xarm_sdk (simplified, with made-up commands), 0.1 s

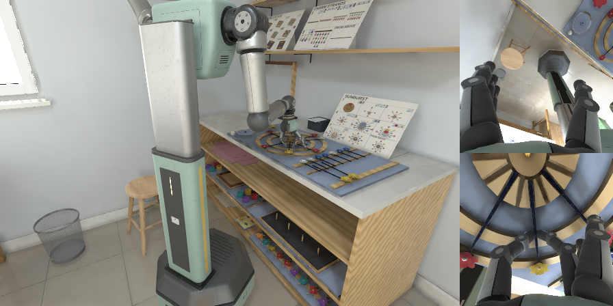R 428 -304 837, 2 -11 -99, 28 -95 11, 0, tips 0 -11 145, 23 87 142, 0 7 147, -23 79 145. L 411 330 1315, 0 0 -100, 0 -100 0, 126, tips 0 76 145, 23 -74 147, 0 -74 147, -23 -74 147. Base. Camera -792 -690 1308, 78 50 -38, 53 -85 -2
right.set_servo_cartesian([428.5, -304.3, 836.8, 173.6, 0.7, 16.3])
right.set_gripper_position(2)
right.move_thumb(0.0, -11.0, 144.8)
right.move_index(23.0, 86.5, 141.6)
right.move_middle(0.0, 6.9, 147.0)
right.move_ring(-23.0, 79.1, 144.9)
left.set_servo_cartesian([411.1, 330.4, 1315.2, -180.0, 0.1, 0.0])
left.set_gripper_position(850)
left.move_thumb(0.0, 75.7, 144.9)
left.move_index(23.0, -74.0, 146.6)
left.move_middle(0.0, -74.0, 146.6)
left.move_ring(-23.0, -74.0, 146.6)
base.move(0.0, 0.0, 0.0)

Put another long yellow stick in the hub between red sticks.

right.set_servo_cartesian([429.4, -303.7, 832.2, 173.5, 0.6, 16.3])
right.set_gripper_position(0)
right.move_thumb(0.0, -4.9, 142.6)
right.move_index(23.0, 86.9, 141.4)
right.move_middle(0.0, -2.7, 142.1)
right.move_ring(-23.0, 78.8, 145.1)
left.set_servo_cartesian([411.1, 330.4, 1315.1, -179.9, 0.2, 0.0])
base.move(0.2, 0.0, 0.0)
